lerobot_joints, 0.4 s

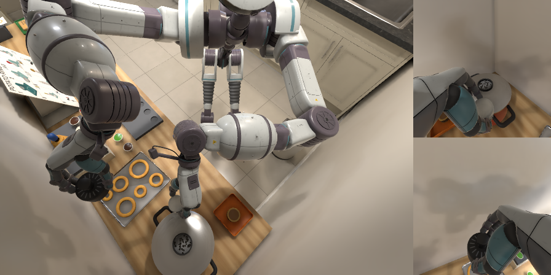R joints -10 125 58 102 -106 100 -49, 764 -439 1238, 40 1 -91, 3 -100 0, 66, tips 21 14 153, 30 101 155, 5 100 155. L joints 118 7 -76 92 45 -94 112, 793 -237 1056, 17 -37 -91, -89 -45 1, 32, tips 21 -22 153, 22 -92 155, 9 -56 79. Torso joints 370. Base. Camera 872 -159 1736, -43 3 -90, 3 100 2
{"right_j1.pos": -9.6, "right_j2.pos": 125.0, "right_j3.pos": 57.7, "right_j4.pos": 102.1, "right_j5.pos": -105.9, "right_j6.pos": 100.3, "right_j7.pos": -48.9, "right_grip.pos": 55, "right_thumb_x.pos": 20.9, "right_thumb_y.pos": 14.5, "right_thumb_z.pos": 153.2, "right_index_x.pos": 29.6, "right_index_y.pos": 101.0, "right_index_z.pos": 154.5, "right_middle_x.pos": 5.4, "right_middle_y.pos": 100.3, "right_middle_z.pos": 154.9, "left_j1.pos": 118.4, "left_j2.pos": 6.9, "left_j3.pos": -76.4, "left_j4.pos": 91.9, "left_j5.pos": 44.8, "left_j6.pos": -94.4, "left_j7.pos": 112.5, "left_grip.pos": 26, "left_thumb_x.pos": 21.2, "left_thumb_y.pos": -21.8, "left_thumb_z.pos": 153.2, "left_index_x.pos": 21.7, "left_index_y.pos": -91.7, "left_index_z.pos": 154.6, "left_middle_x.pos": 8.6, "left_middle_y.pos": -55.6, "left_middle_z.pos": 79.0, "t1.pos": 369.7, "forward.pos": 0.0, "left.pos": 0.0, "turn_left.pos": 0.0}

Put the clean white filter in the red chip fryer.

{"right_j1.pos": -9.5, "right_j2.pos": 125.0, "right_j3.pos": 57.7, "right_j4.pos": 102.1, "right_j5.pos": -105.8, "right_j6.pos": 100.4, "right_j7.pos": -48.9, "right_grip.pos": 43, "right_thumb_x.pos": 24.3, "right_thumb_y.pos": 52.3, "right_thumb_z.pos": 145.2, "right_index_x.pos": 28.3, "right_index_y.pos": 74.7, "right_index_z.pos": 150.4, "right_middle_x.pos": 6.1, "right_middle_y.pos": 87.1, "right_middle_z.pos": 152.4, "left_j1.pos": 118.5, "left_j2.pos": 8.5, "left_j3.pos": -76.3, "left_j4.pos": 82.8, "left_j5.pos": 43.6, "left_j6.pos": -89.6, "left_j7.pos": 108.1, "left_grip.pos": 14, "left_thumb_x.pos": 22.2, "left_thumb_y.pos": -37.2, "left_thumb_z.pos": 151.1, "left_index_x.pos": 23.6, "left_index_y.pos": -77.2, "left_index_z.pos": 152.8, "left_middle_x.pos": 8.6, "left_middle_y.pos": -54.8, "left_middle_z.pos": 79.6, "t1.pos": 369.8, "forward.pos": 0.1, "left.pos": 0.2, "turn_left.pos": 0.0}
